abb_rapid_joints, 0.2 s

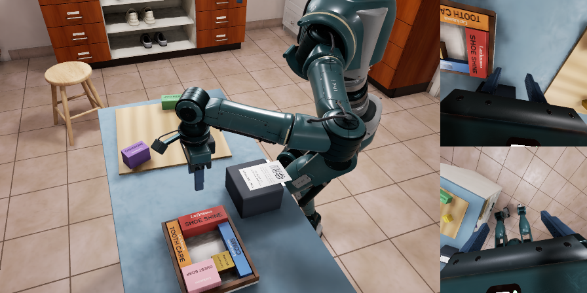R joints 122 31 -93 99 -61 99 -110, 404 -102 1165, 0 0 -100, 0 -100 0, 110. L joints 105 120 -99 106 -97 96 33, 203 598 951, 0 1 -100, 72 -69 -1, 51. Torso joints 394. Base. Camera -123 1100 1560, 35 -67 -65, -88 -47 1
T_ROB_R: MoveAbsJ [122.1,31.0,-92.6,98.6,-60.6,99.4,-110.5], vmax, fine, tool0;
T_ROB_R: g_MoveTo 110.0;
T_ROB_L: MoveAbsJ [105.4,120.1,-99.2,106.4,-96.8,96.0,32.8], vmax, fine, tool0;
T_ROB_L: g_MoveTo 50.9;
Set_torso [393.6];
Set_base [0.0,0.0,0.0];

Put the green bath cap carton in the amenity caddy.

T_ROB_R: MoveAbsJ [122.2,30.9,-92.5,98.4,-60.4,99.6,-110.6], vmax, fine, tool0;
T_ROB_L: MoveAbsJ [105.8,115.1,-100.8,111.3,-95.0,95.5,41.3], vmax, fine, tool0;
Set_torso [392.0];
